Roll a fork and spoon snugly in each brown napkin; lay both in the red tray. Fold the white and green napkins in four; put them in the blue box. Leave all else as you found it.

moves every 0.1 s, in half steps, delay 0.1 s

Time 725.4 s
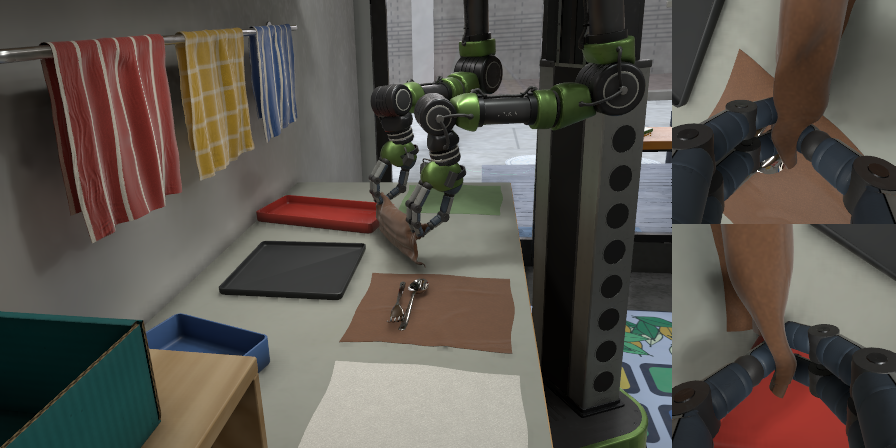C519 R521608593458590488414456475000t500492646i512506647m488505647e597544654 L538608535458590488587544525000t500507647i512492648m488495648e636544543

hold
hold
hold
hold
R500500502 L500500502
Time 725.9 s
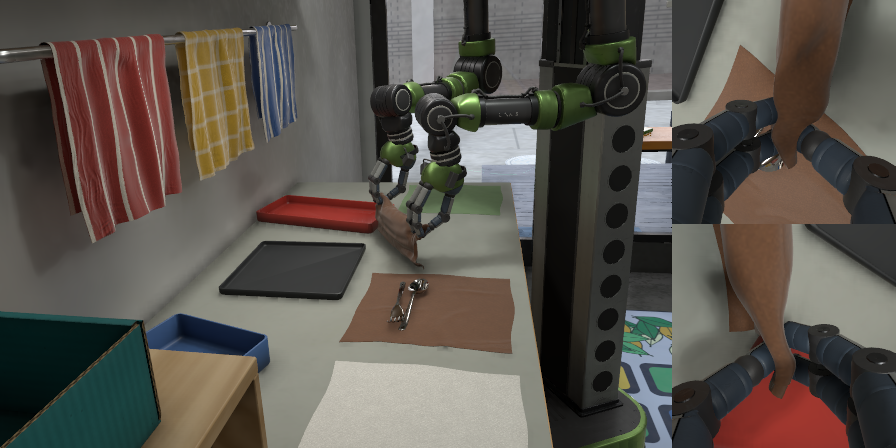C519 R521608593458590488414456475000t500492646i512506647m488505647e597544654 L538608535458590488586544525000t500507647i512492648m488495648e635544543

R502500501
hold
hold
hold
hold
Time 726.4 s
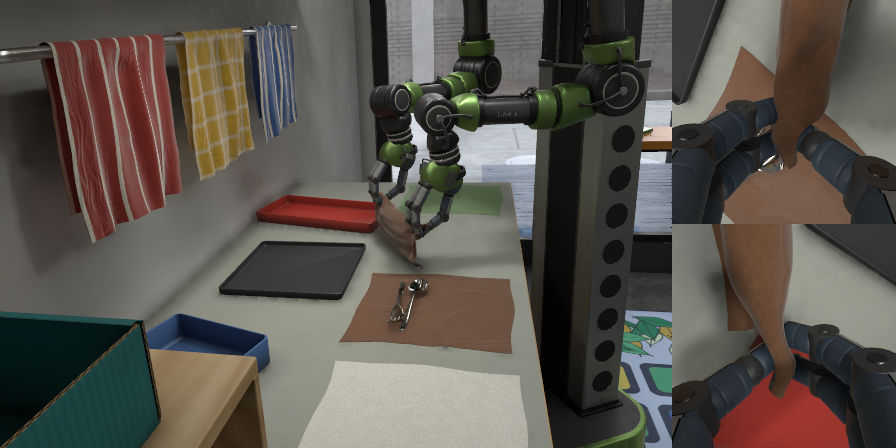C519 R521608593458590488414456475000t500492646i512506647m488505647e597544654 L537608535458590488586544525000t500507647i512492648m488495648e635544543

R502490501502500501500 L504490501
R502480500503498503500 L506480501502498501500
R504472499505498503500 L508472500
R506470499505498503500 L508470500504498501500
R504470499505498503500 L509468502504498501500
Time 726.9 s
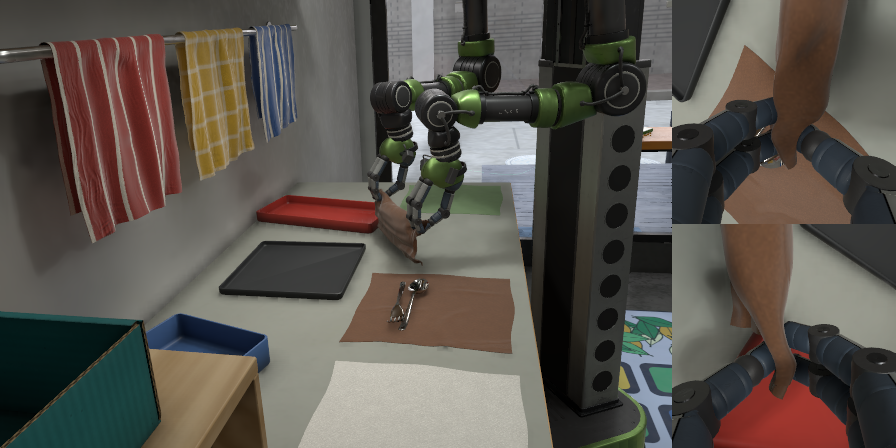C519 R521605593457590489414456474000t500492646i512506647m488505647e597544654 L538605535458590488586544526000t500507647i512492648m488495648e636543543

R502470500505498505500 L507470504504498501500
R491480512507494503500 L503480520506494501500
R481488525507490503500 L498490535508490500500
R471496536509488502500 L493496549510488498500
R468500540509486502500 L492498553510488498500
